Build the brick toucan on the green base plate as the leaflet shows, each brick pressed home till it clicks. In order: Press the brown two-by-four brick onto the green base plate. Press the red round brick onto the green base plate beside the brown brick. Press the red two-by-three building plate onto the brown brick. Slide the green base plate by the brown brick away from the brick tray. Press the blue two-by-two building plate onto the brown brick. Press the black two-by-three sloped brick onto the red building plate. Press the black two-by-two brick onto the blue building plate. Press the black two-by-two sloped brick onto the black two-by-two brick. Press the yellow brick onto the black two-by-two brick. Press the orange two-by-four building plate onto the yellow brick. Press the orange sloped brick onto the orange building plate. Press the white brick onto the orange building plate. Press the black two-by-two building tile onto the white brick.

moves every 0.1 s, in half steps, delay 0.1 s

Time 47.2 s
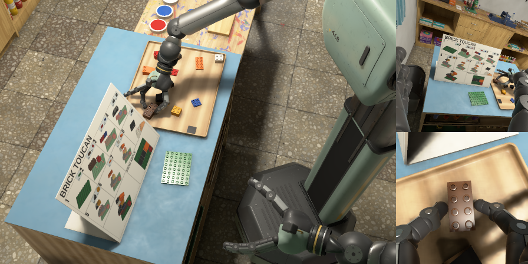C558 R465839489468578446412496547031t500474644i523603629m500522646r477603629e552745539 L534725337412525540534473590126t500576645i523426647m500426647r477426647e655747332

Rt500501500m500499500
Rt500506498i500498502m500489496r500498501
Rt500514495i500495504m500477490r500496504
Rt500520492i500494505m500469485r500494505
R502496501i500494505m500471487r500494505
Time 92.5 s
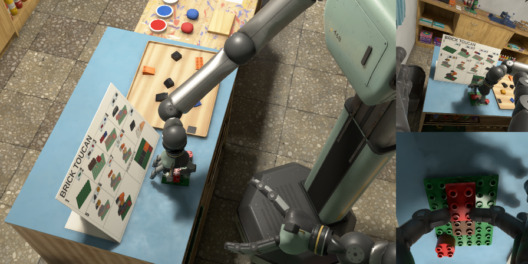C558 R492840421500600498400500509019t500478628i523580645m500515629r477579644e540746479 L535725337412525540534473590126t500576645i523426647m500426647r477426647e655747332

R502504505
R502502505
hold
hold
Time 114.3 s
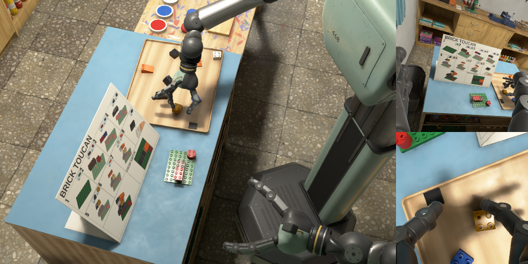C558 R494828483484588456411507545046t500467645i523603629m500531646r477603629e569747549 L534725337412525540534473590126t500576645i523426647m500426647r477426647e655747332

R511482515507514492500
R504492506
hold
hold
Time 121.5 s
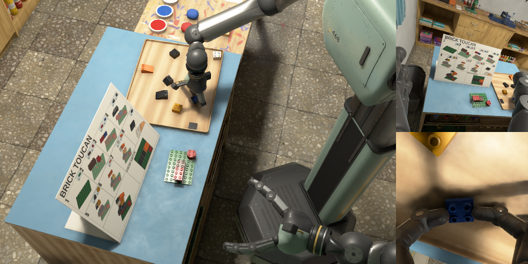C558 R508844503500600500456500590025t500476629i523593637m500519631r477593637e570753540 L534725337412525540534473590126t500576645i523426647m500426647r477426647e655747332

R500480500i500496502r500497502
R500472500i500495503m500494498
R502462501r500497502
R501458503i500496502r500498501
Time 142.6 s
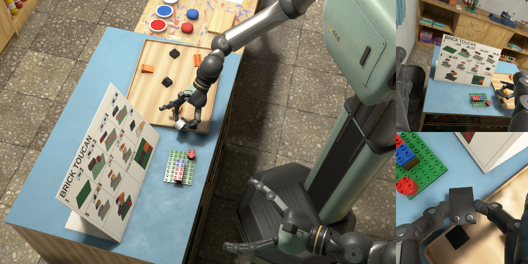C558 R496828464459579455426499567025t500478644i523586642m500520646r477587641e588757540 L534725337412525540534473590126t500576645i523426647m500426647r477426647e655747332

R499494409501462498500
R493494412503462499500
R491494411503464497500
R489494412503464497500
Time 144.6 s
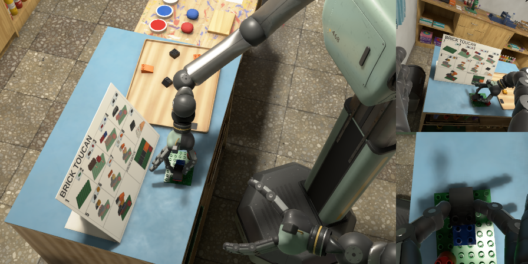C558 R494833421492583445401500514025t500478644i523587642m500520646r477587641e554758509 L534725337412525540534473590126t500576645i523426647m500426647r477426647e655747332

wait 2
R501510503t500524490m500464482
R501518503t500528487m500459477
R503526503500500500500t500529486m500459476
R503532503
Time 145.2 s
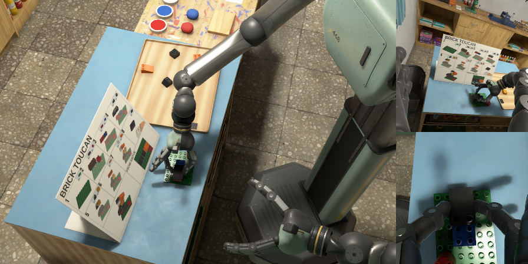C558 R494833421492583445401499514025t500478644i523587642m500520646r477587641e554758509 L534725337412525540534473590126t500576645i523426647m500426647r477426647e655747332

R503528503m500458476
R502526505
R502514505
R502504505
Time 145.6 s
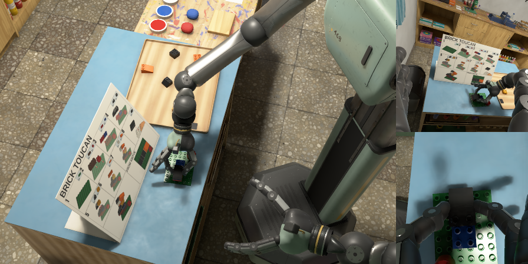C558 R494835420491582444401499514024t500478644i523587641m500520645r477587641e554758509 L535725337412525540534473590126t500576645i523426647m500426647r477426647e655747332

R502504505
R503504503
hold
hold
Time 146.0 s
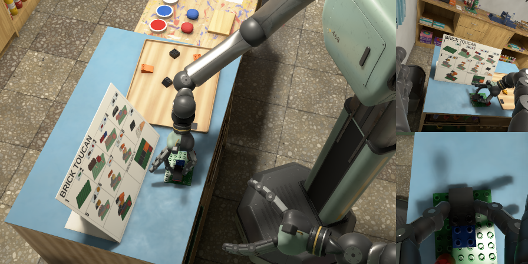C558 R493834420492583445401499514024t500478644i523587641m500520645r477587641e555758509 L534725337412525540534473590126t500576645i523426647m500426647r477426647e655747332

R503500503t500522491i500501499m500467484
R503498503t500508498i500501500m500488497
R503498503t500499500m500499500
R503496503i500501499m500500499
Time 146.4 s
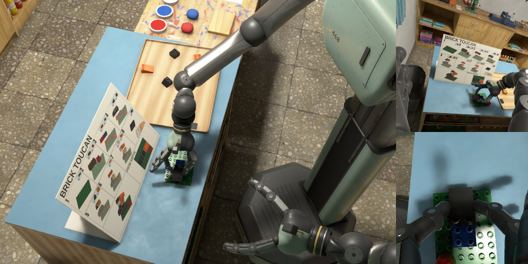C558 R494834421492583445401499514025t500477644i523586642m500520646r477587641e555758509 L534725337412525540534473590126t500576645i523426647m500426647r477426647e655747332

Rt500499500m500500499
R501496503i500499501
R500492500t500498500i500498502m500502500
R499486502t500493500i500505497m500508501r500505497
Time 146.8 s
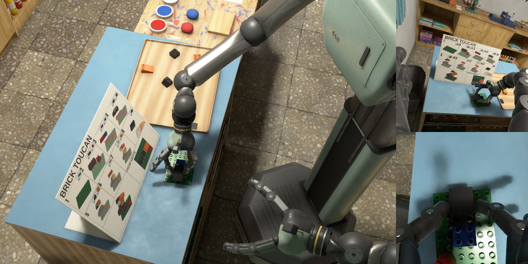C558 R494834421492583445401500514029t500475644i523587641m500522646r477587641e555758509 L534725337412525540534473590126t500576645i523426647m500426647r477426647e655747332

R501476503t500490500i500509494m500510501r500508494
R503472508t500493500i500511492m500507500r500511492
R509468527498502499500t500497500i500506495m500503500r500511492
R514468553497504501500i500504497r500508493
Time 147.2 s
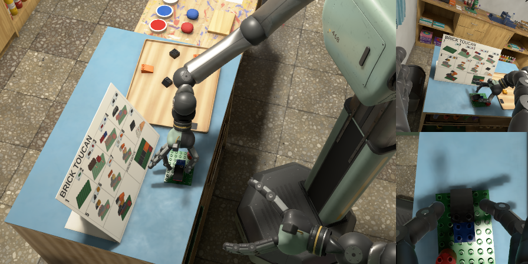C558 R494830421492583445401499514045t500468644i523593637m500531646r477594637e555758511 L534725337412525540534473590126t500576645i523426647m500426647r477426647e655747332

R520478581496508500500i500504496r500505496e534496573
R525492596494512500500r500504496e547494584
R526502604491514501500r500503497
R525504606493512502500i500505496r500504496
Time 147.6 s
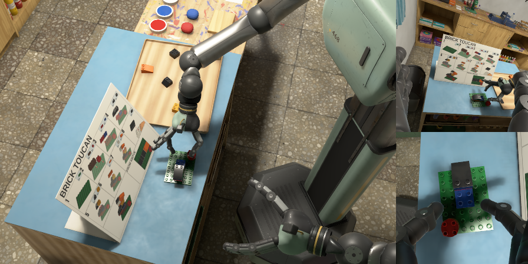C558 R497825434489582444402500518046t500467644i523595636m500531646r477599632e563757526 L534725337412525540534473590126t500576645i523426647m500426647r477426647e655747332

R522504605495512502500
R515504605496514500500i500505496r500504496
R506504605496514500500i500504497
R495502603497514501500i500504497
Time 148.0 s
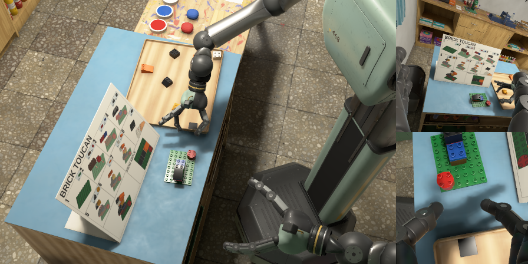C558 R502826459482579442404500529046t500467644i523597634m500531646r477599632e575753543 L534725337412525540534473590126t500576645i523426647m500426647r477426647e655747332

R489502605500514500500i500504496
R486502604500514500500i500503497
R484502603500514500500i500504497
R484502603503514499500
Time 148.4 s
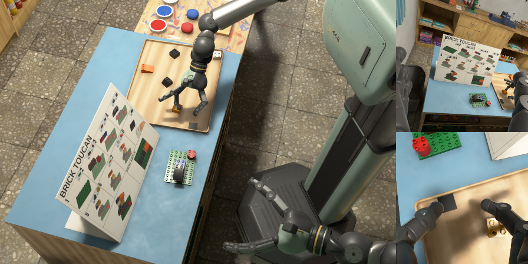C558 R499827482476578443408500539046t500467644i523599633m500531646r477599633e581747553 L534725337412525540534473590126t500576645i523426647m500426647r477426647e655747332

R483502605503514499500
R484502603503514499500i500501499
R486502604505514498500
R483500605505514498500
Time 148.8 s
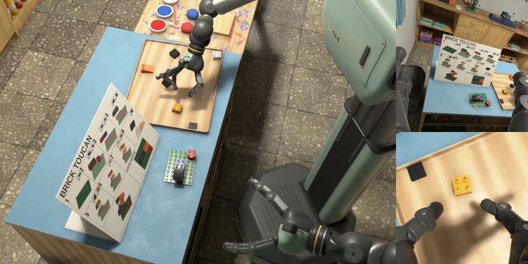C558 R495827504471579447413500549046t500467644i523603629m500531646r477599633e583741559 L534725337412525540534473590126t500576645i523426647m500426647r477426647e655747332

R484502603506514496500
R485502601508514497500
R485500599508514495500
R484500603508514495500
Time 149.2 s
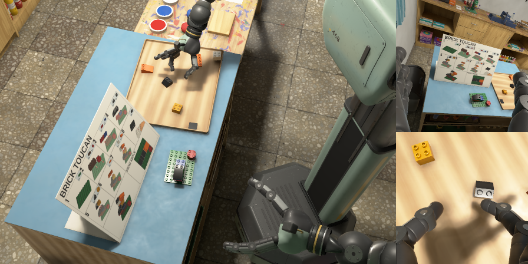C558 R491828527468582454418500557046t500467644i523602629m500531646r477599633e582736564 L534725337412525540534473590126t500576645i523426647m500426647r477426647e655747332

R481500604508514495500
R485502601509514493500
R488502587509512493500
R490504571507510492500
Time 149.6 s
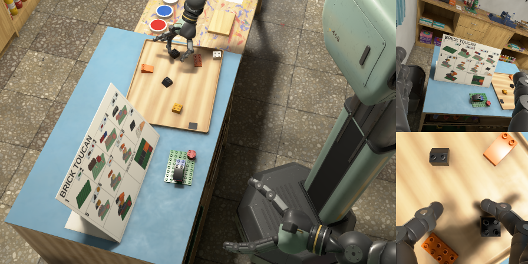C558 R487829549467587462425500566046t500467644i523602629m500531646r477599633e576732566 L534725337412525540534473590126t500576645i523426647m500426647r477426647e655747332

R493508551
R496512528503502499500
R500508511
hold
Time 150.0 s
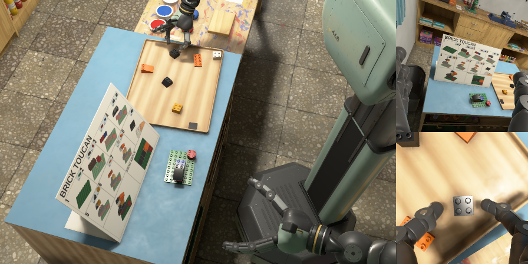C558 R485831561469589466428501569046t500467644i523602629m500531646r477599633e569730564 L534725337412525540534473590126t500576645i523426647m500426647r477426647e655747332

hold
hold
R503514499
R503528499
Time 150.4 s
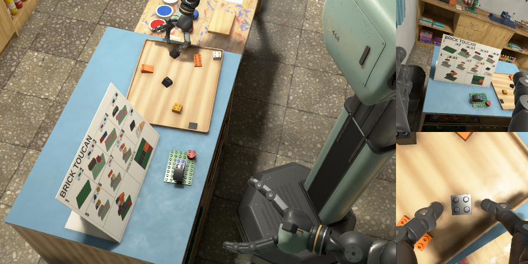C558 R485831561468589467428500569046t500467644i523602629m500531646r477599633e569730564 L534725337412525540534473590126t500576645i523426647m500426647r477426647e655747332

R503534499500502500500
R503532499
R503526499
R503516499502500501500
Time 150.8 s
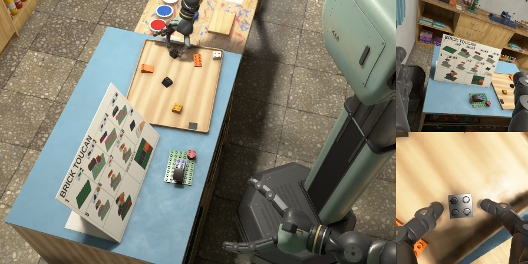C558 R485838561468589467428500570046t500467644i523602629m500531646r477599633e566733561 L534725337412525540534473590126t500576645i523426647m500426647r477426647e655747332

R502506501
hold
hold
hold
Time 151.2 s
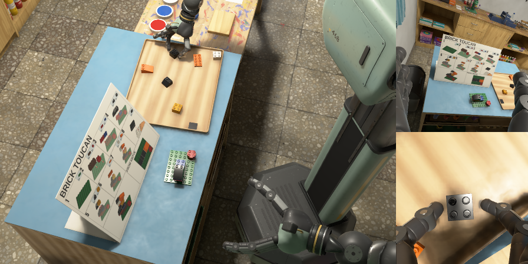C558 R485841561468589468428500570046t500467644i523602629m500531646r477599633e564734559 L534725337412525540534473590126t500576645i523426647m500426647r477426647e655747332

Rt500503500m500497500r500504497
R503498499t500504500m500496500
Rm500496500
Rt500504500m500496500
Rt500504500m500496500
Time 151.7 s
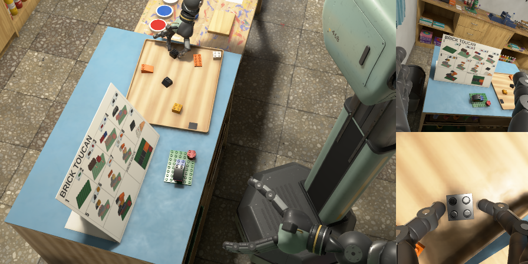C558 R485841561468589468428500570039t500470644i523602629m500528646r477602630e564734559 L534725337412525540534473590126t500576645i523426647m500426647r477426647e655747332

Rt500504500m500496500
Rt500504500m500496500
Rt500504500m500496500
Rt500504500m500496500
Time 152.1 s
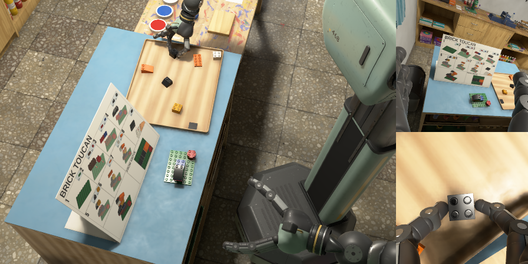C558 R485841561468589468428500570030t500475644i523602629m500523646r477602629e564734559 L534725337412525540534473590126t500576645i523426647m500426647r477426647e655747332

Rt500499500m500499500
Rt500506498i500498502m500489496r500498502
Rt500514495i500494505m500478491r500495504
Rt500521492m500470486r500494505
Ri500494505m500472487r500494505
R502494501i500494505m500472487r500494505
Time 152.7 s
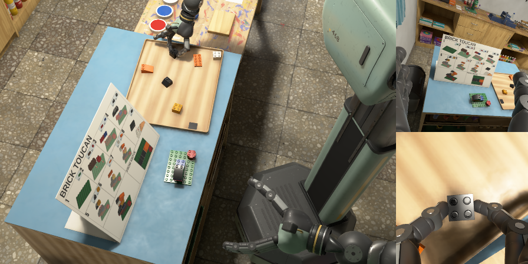C558 R485841561468589468428500570026t500476644i523599632m500520645r477599632e564734559 L534725337412525540534473590126t500576645i523426647m500426647r477426647e655747332

R502488501i500494505r500494505
R503478499i500493505r500493505
R503470499
R503462499
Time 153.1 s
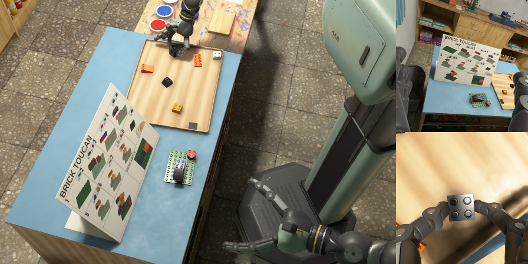C558 R485838561468589468428500570025t500477644i523592638m500520645r477592638e566734561 L534725337412525540534473590126t500576645i523426647m500426647r477426647e655747332

R503456499i500498501r500498501e517476524
R502462501i500498501r500497501e512478520
R503482499i500497501r500497502
Ri500496502r500496502
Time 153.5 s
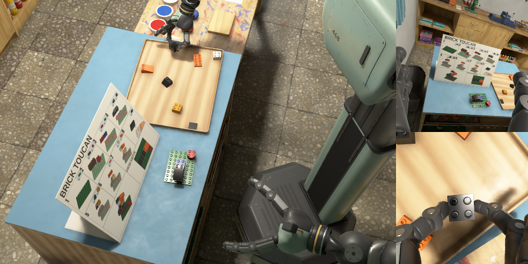C558 R485831562468589468428499570025t500477644i523588641m500520645r477587641e570729565 L534725337412525540534474590126t500576645i523426647m500426647r477426647e655747332

Ri500496502r500495503
Ri500495503r500498501
R502496488497498501500r500498501
R505494465497496503500
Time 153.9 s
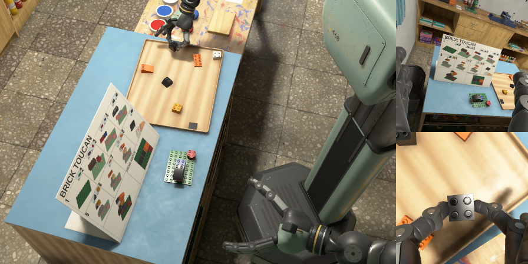C558 R485830561468589468428500570025t500477644i523584642m500520645r477583643e570729565 L534725337412525540534473590126t500576645i523426647m500426647r477426647e655747332

R508494441493492506500
R508494419490488509500
R508492402490486509500r500498501
R509492394490486509500
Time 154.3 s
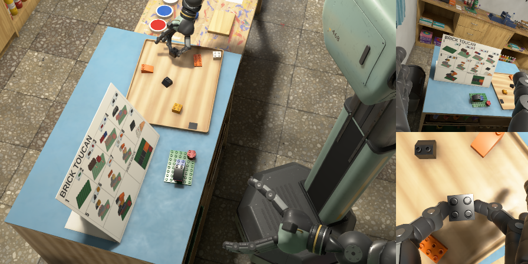C558 R486829550467586462424500565025t500477644i523580644m500520645r477582644e574732565 L534725337412525540534473590126t500576645i523426647m500426647r477426647e655747332

R509490394491486507500
R509490392491486507500
R508490390492484505500
R509492394494484504500
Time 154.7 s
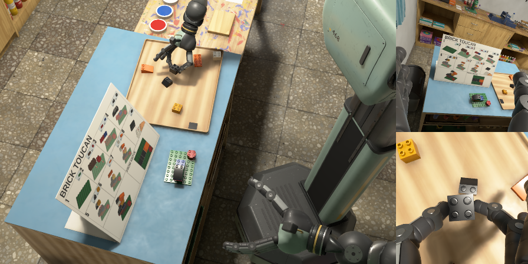C558 R488828526467581453418500557025t500477644i523580645m500520645r477581644e579737562 L534725337412525540534473590126t500576645i523426647m500426647r477426647e655747332

R507490393495486502500
R510490390495486502500e487520478
R509490394497484501500e482520476
R509492394500484500500e478524468
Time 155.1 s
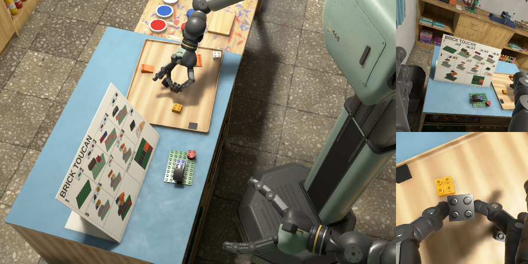C558 R489826502471579446412500548025t500477644i523580645m500520645r477581644e578742557 L534725337412525540534473590126t500576645i523426647m500426647r477426647e655747332

R508490391500486500500
R508488391503486499500
R509490394505484498500
R507490393507484498500
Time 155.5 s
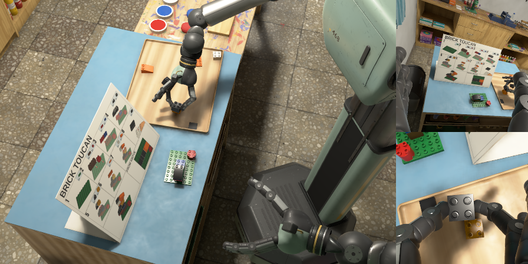C558 R491824479477579444407500538025t500477644i523580645m500520645r477581644e573747550 L534725337412525540534473590126t500576645i523426647m500426647r477426647e655747332

R508490391507486498500
R507490393508486497500
R509490392510484495500
R508488391514484497500
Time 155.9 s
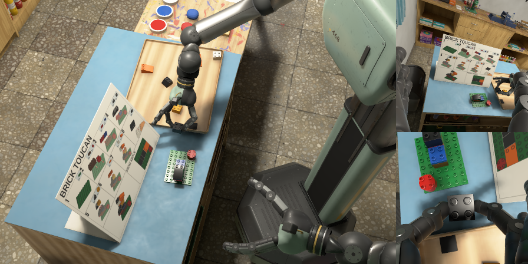C558 R493823456485583446404500527025t500477644i523580645m500520645r477581644e564752537 L534725337412525540534473590126t500576645i523426647m500426647r477426647e655747332

R507492400513486499500
R506500417511490498500
R507508443509492499500
R503514469504496500500
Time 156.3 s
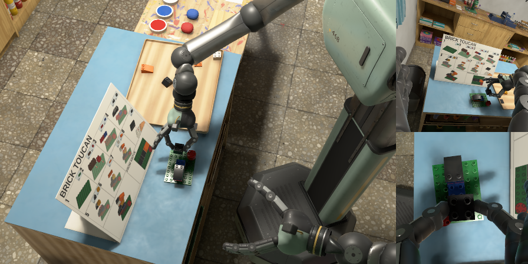C558 R494822434492588453401500517025t500477644i523580645m500520645r477581644e554754520 L534725337412525540534473590126t500576645i523426647m500426647r477426647e655747332

R504514491
R502506501
hold
R501500503
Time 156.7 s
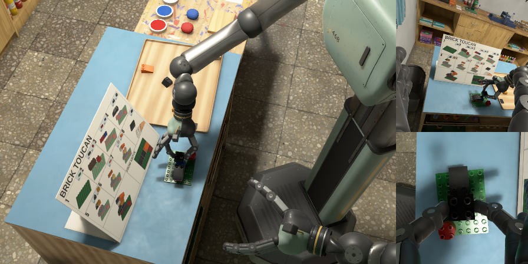C558 R494824430493589455401500515025t500477644i523580645m500520645r477581644e552755516 L534725337412525540534473590126t500576645i523426647m500426647r477426647e655747332

hold
R504504501500498500500
R506510502
R504516501500498500500
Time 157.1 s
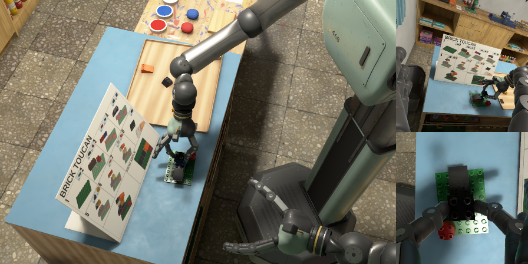C558 R495825430493589455401500515025t500477644i523580645m500520645r477581644e552755516 L534725337412525540534473590126t500576645i523426647m500426647r477426647e655747332

R503520503
R502518501
R503516499
R501512498
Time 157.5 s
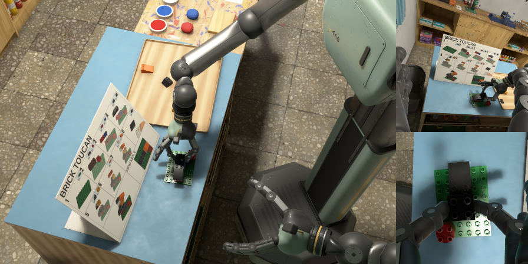C558 R495829430494589455401500514025t500477644i523580645m500520645r477581644e553755515 L534725337412525540534473590126t500576645i523426647m500426647r477426647e655747332

R500510500
R500508500
R502508501
hold
